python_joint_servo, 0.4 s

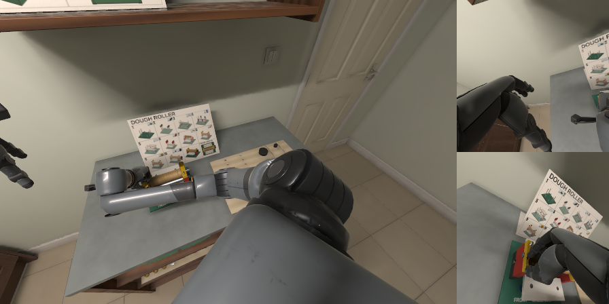R joints 34 19 -46 88 0 -101 97, 602 -117 132, 1 1 -100, 64 -76 0, 15, tips 16 32 123, 25 62 124, 6 65 125, -13 40 58. L joints 92 57 -67 92 -107 79 -124, 605 59 430, 0 0 -100, -100 0 0, 96, tips 17 13 122, 29 -106 123, 6 -107 125, -18 -107 121. Torso joints 757. Base. Head -53 47. Camera 100 -63 711, 41 -54 -73, -80 -61 0
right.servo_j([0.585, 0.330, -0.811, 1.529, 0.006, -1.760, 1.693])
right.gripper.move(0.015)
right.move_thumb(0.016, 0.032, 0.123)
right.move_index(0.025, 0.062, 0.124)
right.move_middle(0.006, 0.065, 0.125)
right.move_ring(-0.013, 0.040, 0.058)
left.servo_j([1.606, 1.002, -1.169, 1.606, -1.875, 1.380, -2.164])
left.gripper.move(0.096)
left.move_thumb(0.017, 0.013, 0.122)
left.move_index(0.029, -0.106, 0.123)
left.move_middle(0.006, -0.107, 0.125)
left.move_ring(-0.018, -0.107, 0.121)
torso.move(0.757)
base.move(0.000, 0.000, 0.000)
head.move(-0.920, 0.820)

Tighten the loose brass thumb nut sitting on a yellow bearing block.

right.servo_j([0.668, 0.192, -0.759, 1.333, 0.012, -1.967, 1.988])
right.gripper.move(0.000)
right.move_thumb(0.020, 0.050, 0.117)
right.move_index(0.024, 0.055, 0.122)
right.move_middle(0.006, 0.053, 0.120)
right.move_ring(-0.013, 0.042, 0.057)
left.servo_j([1.608, 1.006, -1.167, 1.614, -1.874, 1.383, -2.160])
